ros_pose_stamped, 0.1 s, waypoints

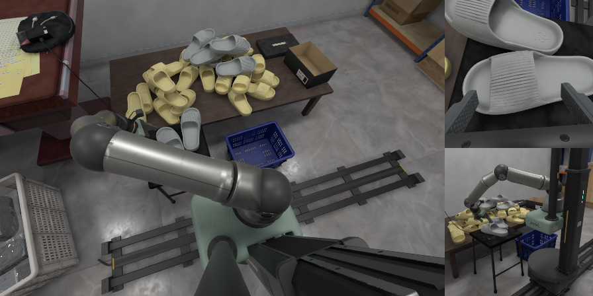R 466 311 546, 0 -57 -82, -97 -21 15, 104. Base. Camera -9 133 1271, 41 -12 -91, -29 -96 0
pose: {position: {x: 0.4656, y: 0.3114, z: 0.5460}, orientation: {x: 0.757, y: -0.581, z: 0.180, w: 0.238}}
gripper: {position: 0.1040}
base: {forward: 0.0000, left: 0.0000, turn_left: 0.000}

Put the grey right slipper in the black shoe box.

pose: {position: {x: 0.4687, y: 0.3110, z: 0.5286}, orientation: {x: 0.761, y: -0.583, z: 0.168, w: 0.229}}
base: {forward: 0.0000, left: -0.0001, turn_left: 0.000}
